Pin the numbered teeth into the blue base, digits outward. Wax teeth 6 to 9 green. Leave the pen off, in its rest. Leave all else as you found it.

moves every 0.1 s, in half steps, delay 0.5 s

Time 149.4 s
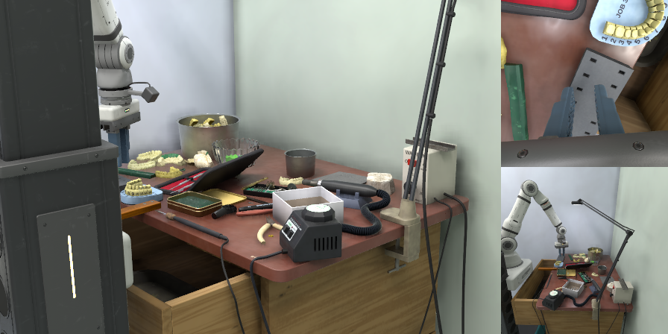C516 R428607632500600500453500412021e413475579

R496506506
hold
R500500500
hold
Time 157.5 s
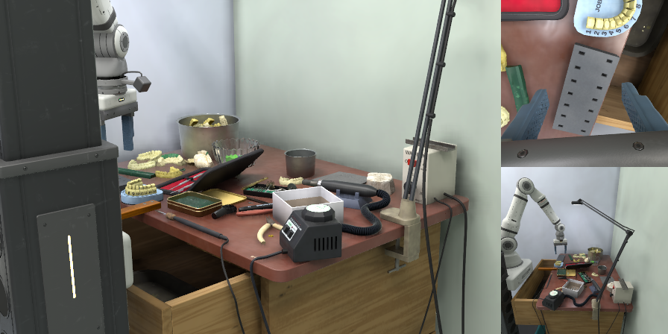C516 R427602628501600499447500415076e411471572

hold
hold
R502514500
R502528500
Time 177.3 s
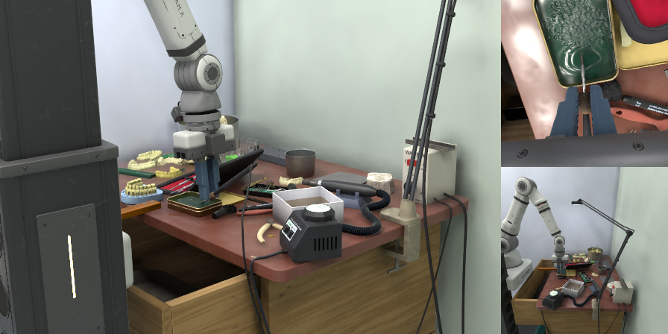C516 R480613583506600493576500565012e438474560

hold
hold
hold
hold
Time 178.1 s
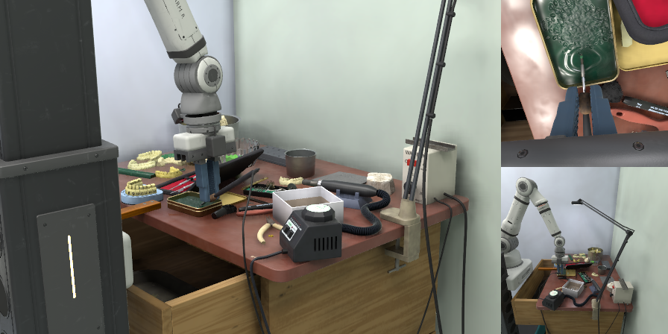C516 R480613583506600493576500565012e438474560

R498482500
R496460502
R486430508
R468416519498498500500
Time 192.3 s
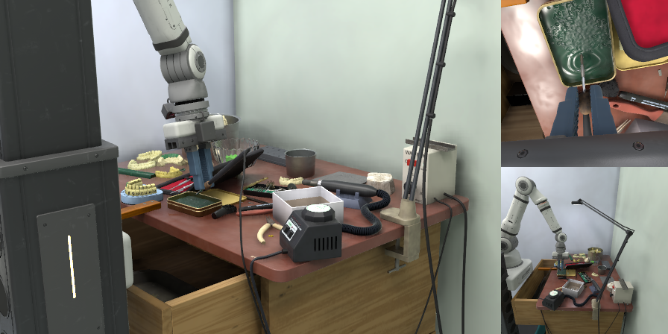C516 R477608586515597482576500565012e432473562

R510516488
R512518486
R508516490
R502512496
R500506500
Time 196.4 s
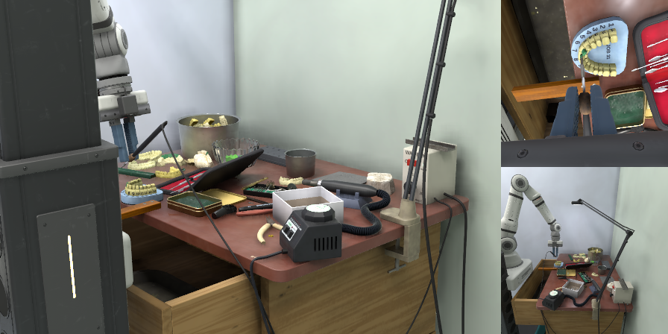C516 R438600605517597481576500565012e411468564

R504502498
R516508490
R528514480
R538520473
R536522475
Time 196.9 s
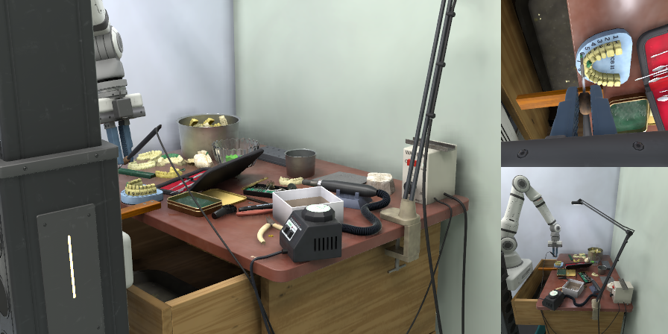C516 R437601606516597481576500565012e411469565

R522520484
R506514494
R496508498
R494506498
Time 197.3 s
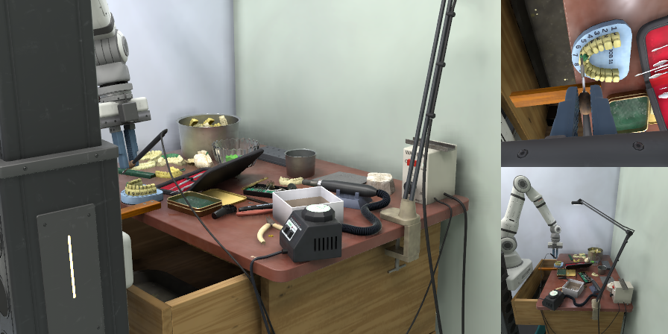C516 R440603603516597481576500565012e412469565

hold
hold
hold
hold
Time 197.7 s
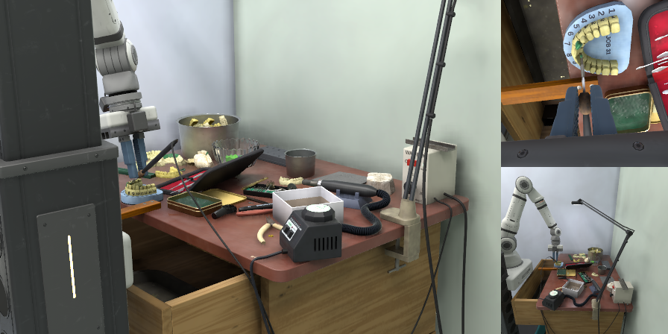C516 R444606600517597481576500565012e415470567

hold
hold
R498500498
hold
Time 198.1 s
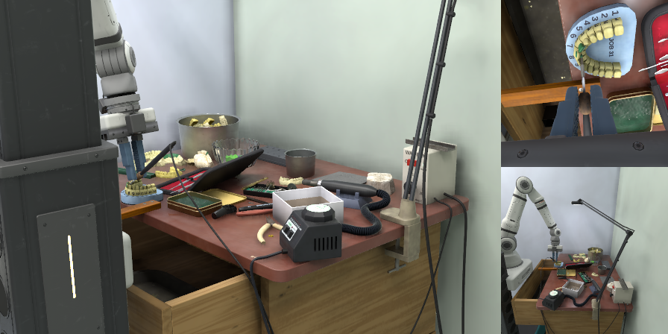C516 R443607600517597481576500565012e415470568

hold
hold
hold
hold
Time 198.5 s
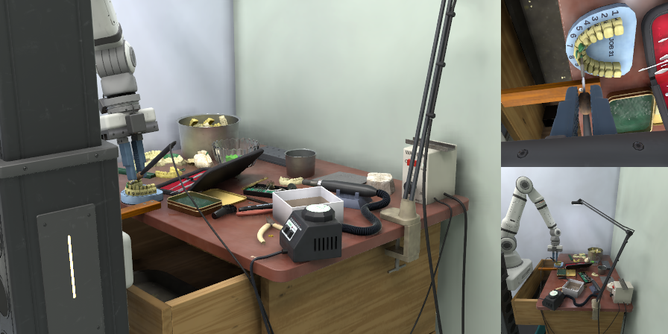C516 R443607600517597481576500565012e415470568

hold
R500482500
R506464498
R536456485
R572462473
R603476460
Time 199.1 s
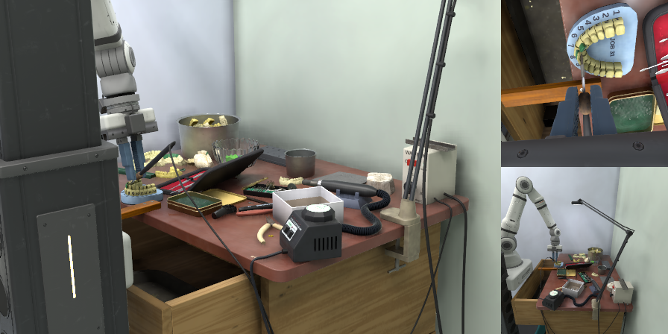C516 R443607600517597481576500565012e415470568

R617494452500500500500
R613522454
R597544460
R568550473
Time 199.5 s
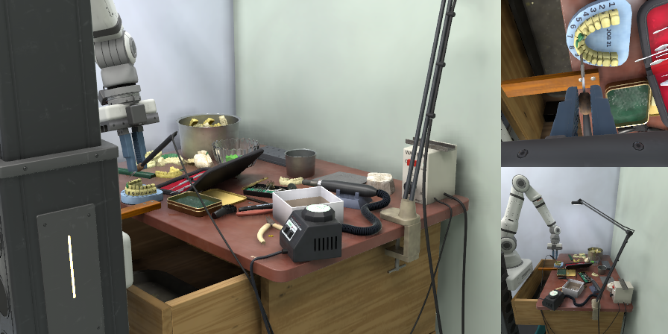C516 R446601599517597481576500565012e414468562

R540542483
R516524494
hold
R500500500
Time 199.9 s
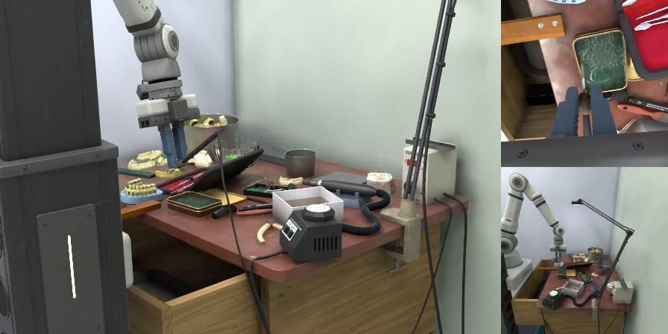C516 R467600590515597481576501565012e422469559

R500500500
hold
hold
R504504496
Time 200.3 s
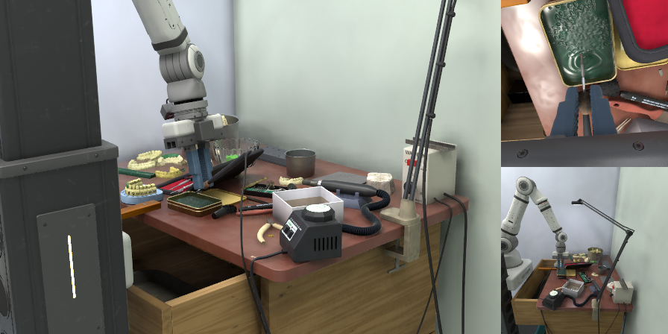C516 R477608586516597481576501565012e432473563

R508510492
R512516486
R512518486
R508516490
R502512496
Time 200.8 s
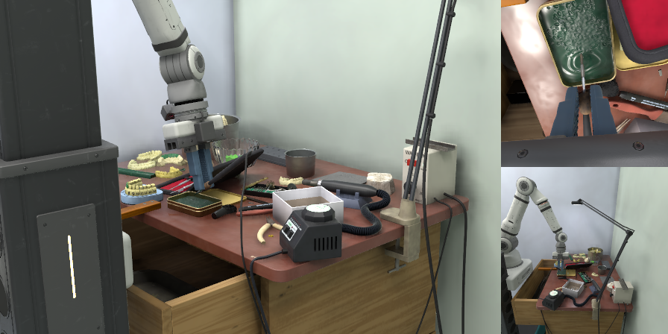C516 R477608586516597481576500565012e433473563

R500506500
R500502500
hold
R500500500
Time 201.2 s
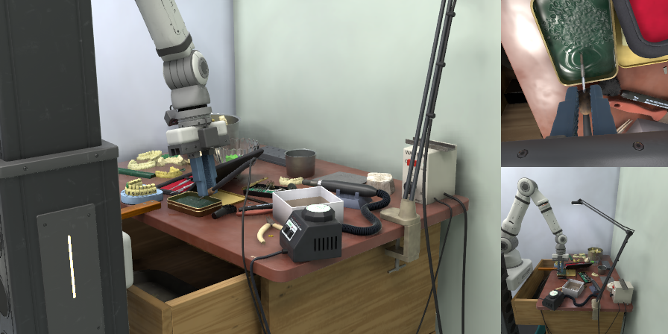C516 R479611584516597481576500565012e435474564

hold
hold
hold
hold
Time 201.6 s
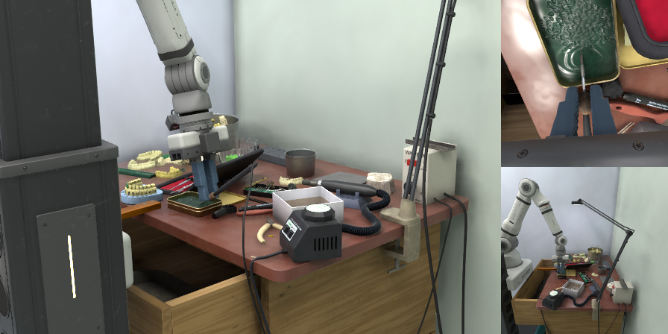C516 R480613583516597481576500565012e436475565

R500502500
hold
hold
hold
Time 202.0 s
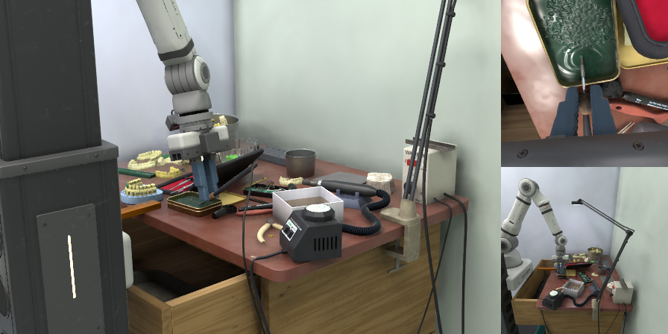C516 R480613583516597481576500565012e437475565

hold
R500482500
R498462502
R486432508
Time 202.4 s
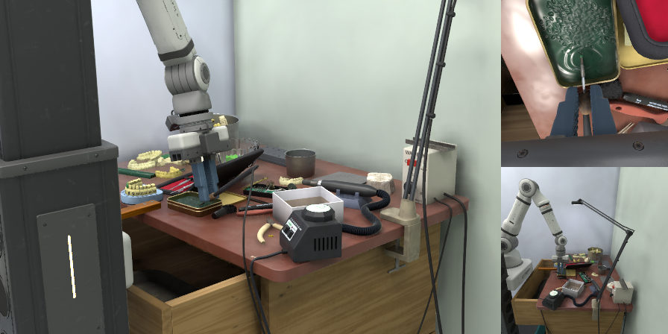C516 R480613583516597481576500565012e437475565

R466418519
R431440537
R397476554498500498500
R381498562
R379500564498500498500
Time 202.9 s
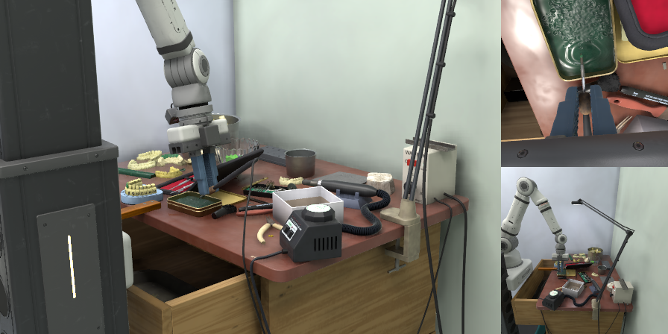C516 R479606584516597481576500565012e431472561

R383502560498500500500
R391504558498500500500
R419510543
R450516527
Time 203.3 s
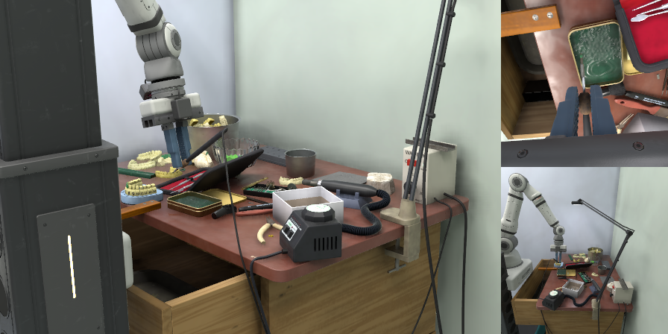C516 R461598593518596480576499565012e418468559

R478516510
R492508504
hold
hold
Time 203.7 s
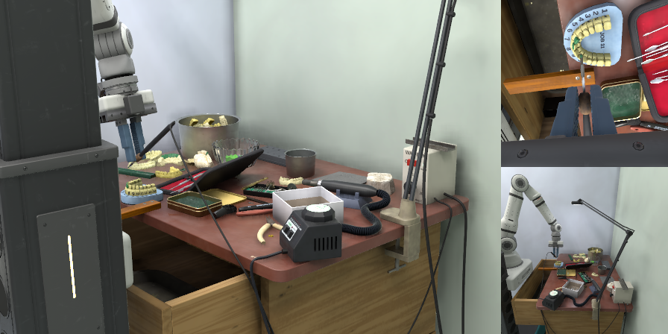C516 R441598604519596479576499565012e412468563

hold
R514506492
R526512482
R538518473
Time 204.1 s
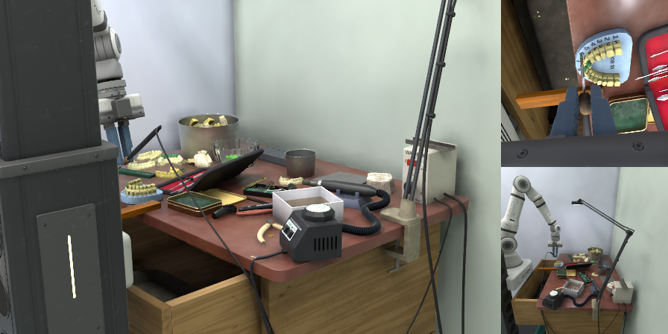C516 R437601606518596479576500565012e410469566

R538518471
R526518482
R508516492
R496510498
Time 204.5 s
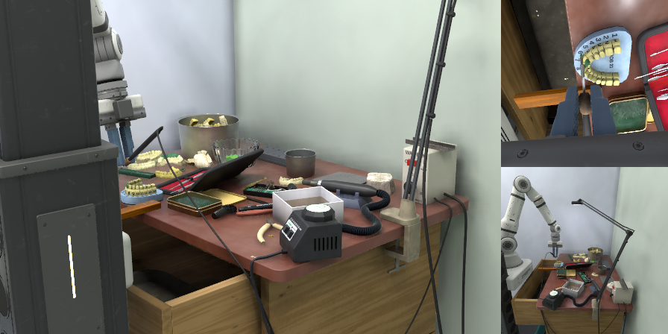C516 R439602604518596479576500565012e412469567

R494506498
hold
hold
R500500500
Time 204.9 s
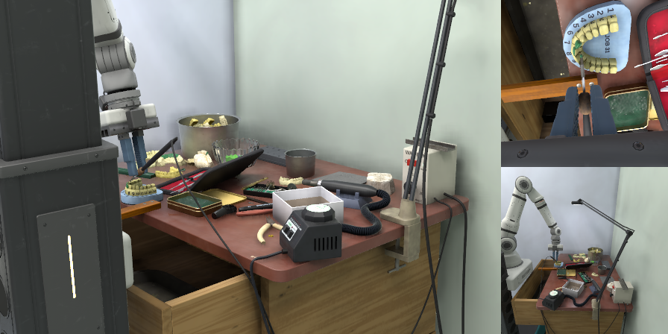C516 R444605600518596479576500565012e415470567

hold
hold
R498500500
hold
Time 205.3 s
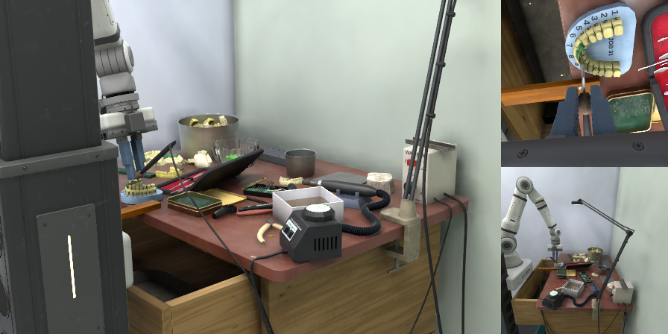C516 R443607600518596479576500565012e415471569

hold
hold
hold
R500500498
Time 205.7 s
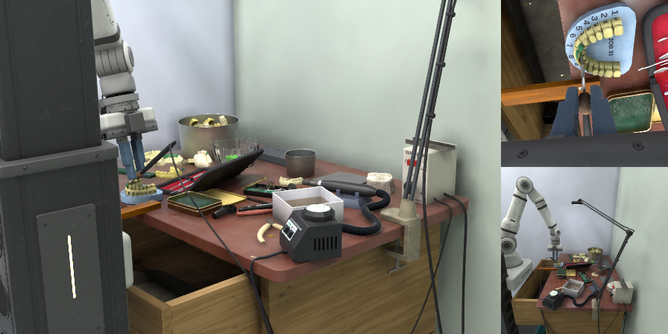C516 R443607600518596479576500565012e415471569

hold
hold
hold
hold
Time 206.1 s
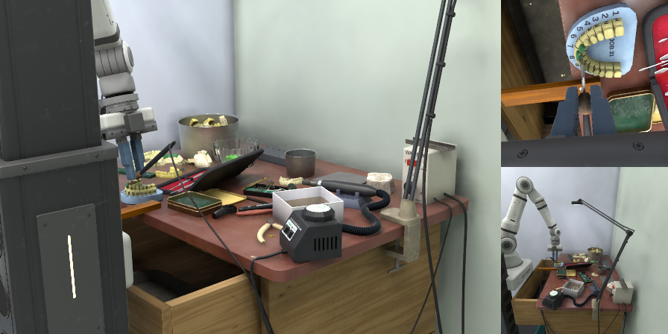C516 R443607600518596479576500565012e415471569

hold
R498500500
hold
hold
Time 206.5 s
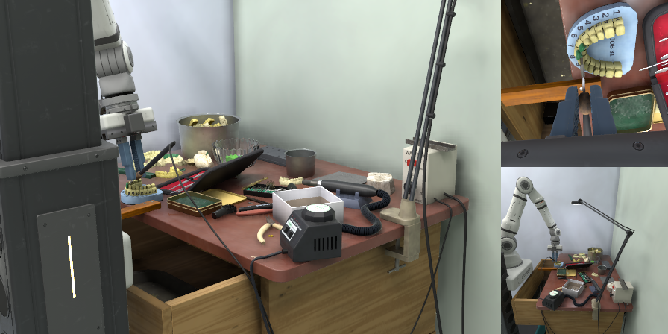C516 R443607600518596479576500565012e415471569

hold
hold
hold
hold
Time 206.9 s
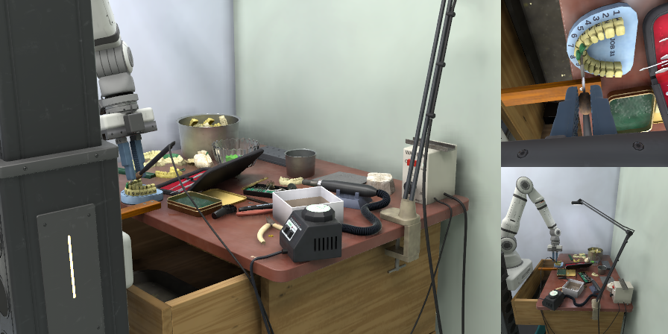C516 R443607600518596479576500565012e415471569

R500482500
R506464498
R536456485
R572462471
R605478458
R619494452500500500500
R613524454
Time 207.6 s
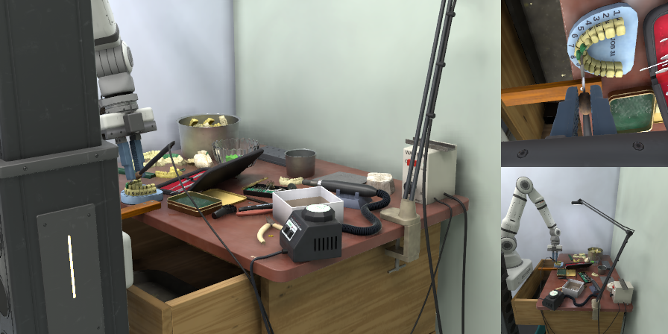C516 R443605600518596479576500565012e414469565

R597546460
R568550473
R540540485
R516522494
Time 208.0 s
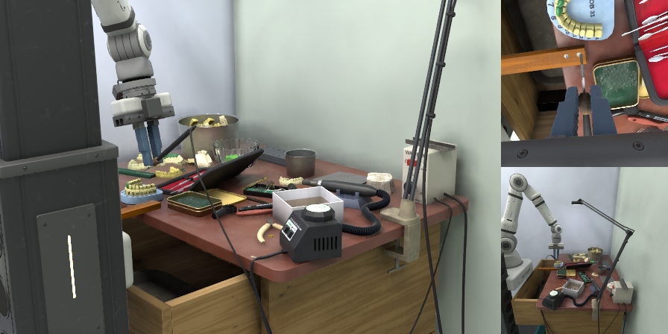C516 R455599595518596479576500565012e416468560

hold
R500502500
hold
hold
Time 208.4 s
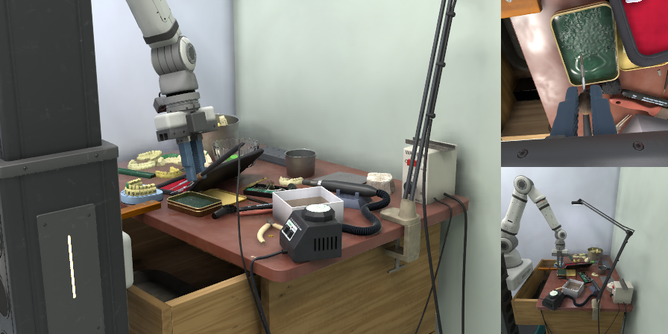C516 R476606587517596479576501565012e431473563

hold
R504504496
R508510492
R512516486
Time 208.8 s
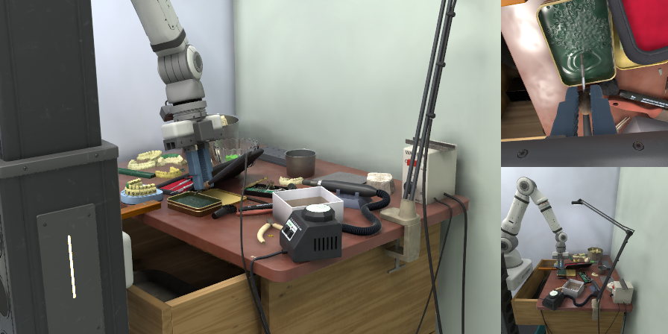C516 R477608586518596479576500565012e432473564

R514518484
R510516488
R504512496
R500508500
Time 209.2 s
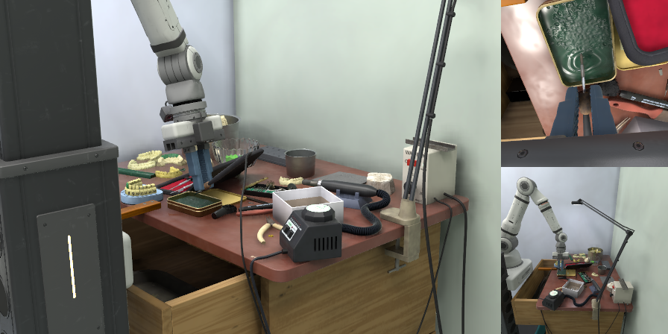C516 R477609586518596479576500565012e432473564

hold
R500500500
hold
hold
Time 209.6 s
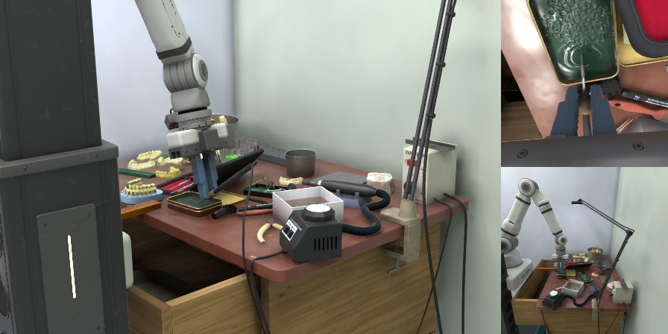C516 R480612583518596479576500565012e436475565

R500500500
hold
hold
hold
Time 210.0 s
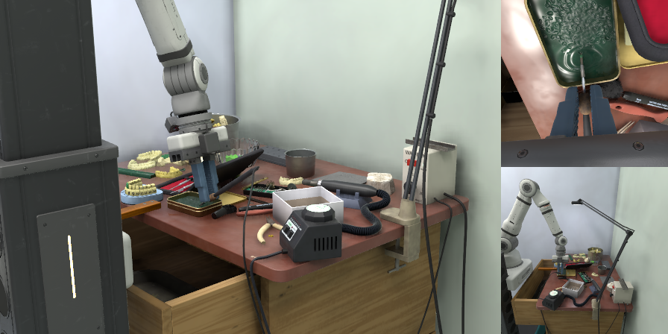C516 R480613583518596479576500565012e437475565

hold
hold
hold
hold
R500484500
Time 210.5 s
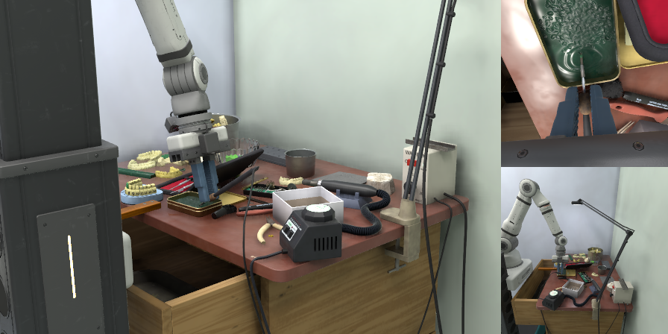C516 R480613583518596479576500565012e436475565

R498464502
R488434506
R472418514
R435438533
R401474550498500500500
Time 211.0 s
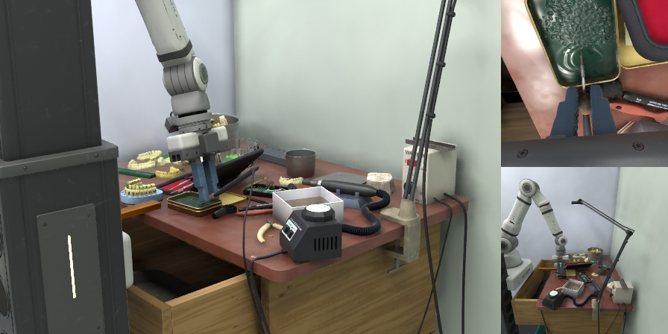C516 R480613583518596479576500565012e437475565

R383498560
R381502560498500500500
R385502556498500500500
R395504552
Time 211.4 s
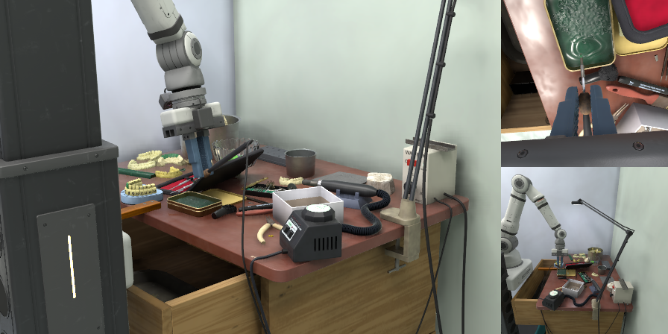C516 R473599586518596480576500565012e424469558

R423510539
R452516525500502500500
R478514512
R492508504500500500500
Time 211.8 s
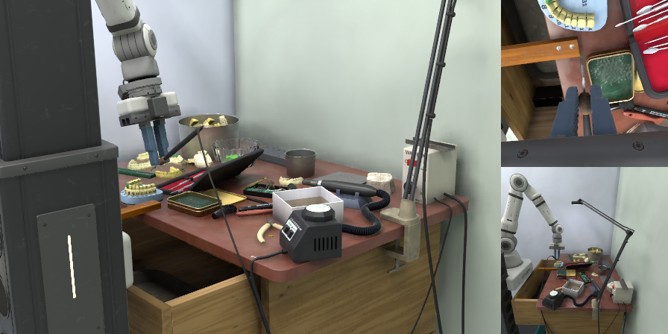C516 R453598597519596478576500566012e417468560

hold
hold
hold
R508504490
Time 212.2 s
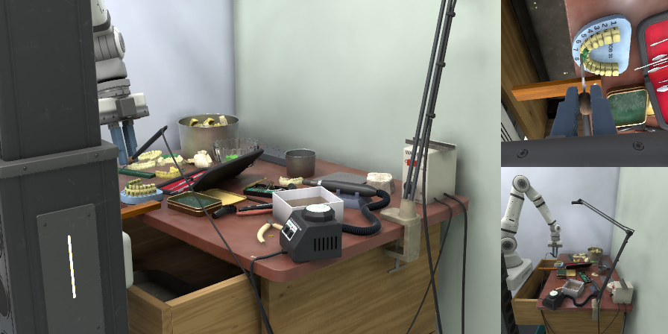C516 R439601604519595477576500565012e411469565

R518512478
R525518468
R527520464
R520518476
R508516492
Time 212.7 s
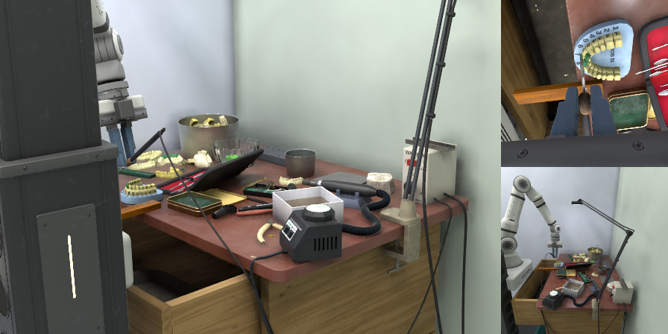C516 R438601604519596478576500565012e411469566

R502510504
R502506506
hold
R502500502
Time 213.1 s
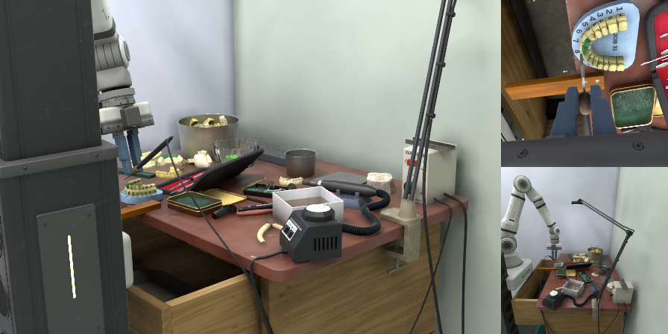C516 R443604598519596478576500565012e414469566

hold
hold
hold
R500500500
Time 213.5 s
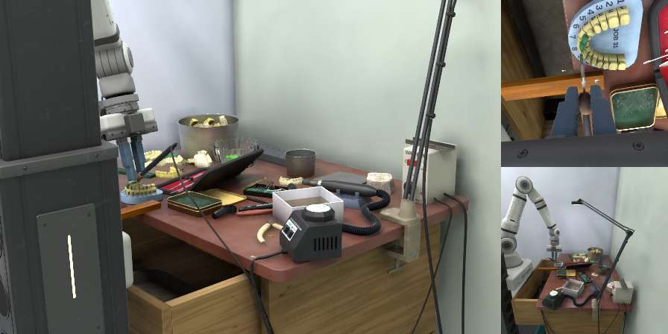C516 R444607598519596478576500565012e415470568

hold
hold
hold
hold
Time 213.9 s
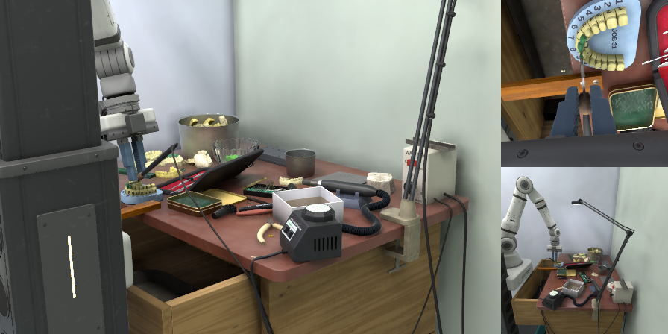C516 R444607598519596478576500565012e415470568

hold
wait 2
R500484500
R506468498
R534458487
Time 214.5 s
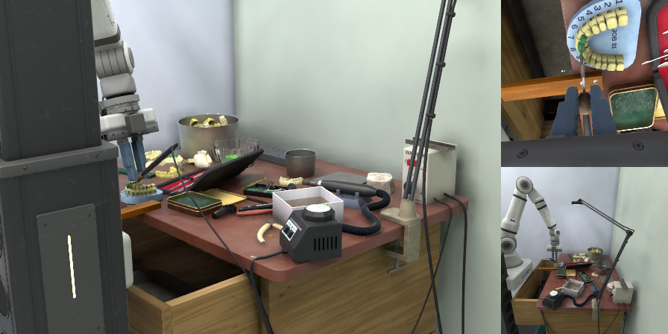C516 R444607598519596478576500565012e415470568

R570462477
R601474466
R615494458
R609524458
R593546466
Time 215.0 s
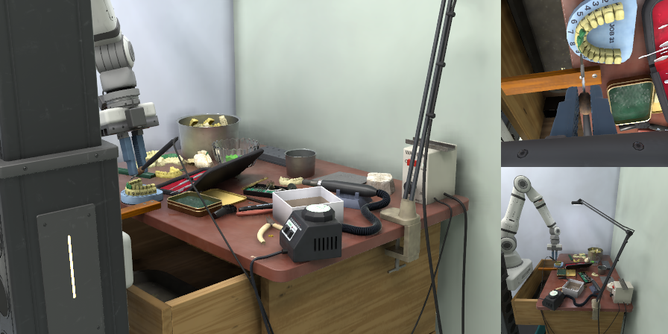C516 R447602597519596478576500565012e414469563

R564550479
R538540487
R514522494
R504508498
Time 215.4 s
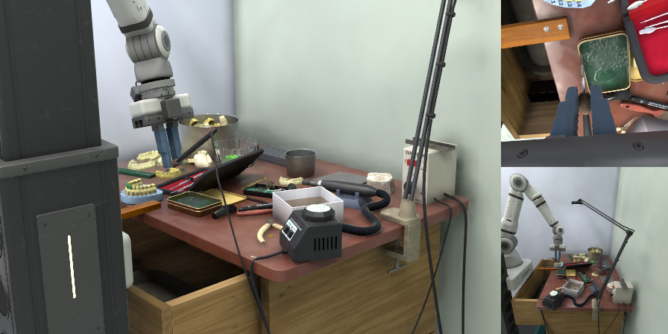C516 R468600589518596478576500565012e423469560

hold
R500500500
hold
hold
